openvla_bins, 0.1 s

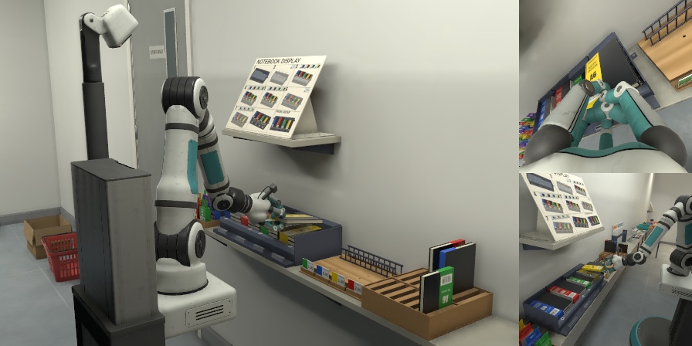R 75 142 1800, 77 28 58, -35 94 1, 21, tips 0 -1 142, -15 4 116, 10 22 146, -15 25 150, 20 8 90. Base. Camera 637, -2 -98 -19

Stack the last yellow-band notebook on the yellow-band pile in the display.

128 135 129 130 127 128 9 128 128 128 128 128 128 128 128 128 128 128 128 128 128 128 128 128 128
